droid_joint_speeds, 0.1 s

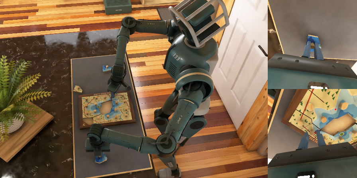R joints 95 3 -107 88 -92 77 -68, 441 43 51, 13 -7 -99, 44 90 -1, 27. L joints 64 61 -62 80 -103 93 -74, 497 433 48, 0 1 -100, -100 -2 0, 13. Torso joints 459. Base. Camera 363 1033 1236, -2 -66 -75, -100 1 2

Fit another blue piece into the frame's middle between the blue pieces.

[0.11, 0.25, 0.09, 0.13, 0.14, 0.09, 0.10, 0.75, 0.16, -0.04, 0.02, 0.23, 0.04, 0.22, -0.33, 1.00, 0.000, 0.000, 0.000, 0.00]
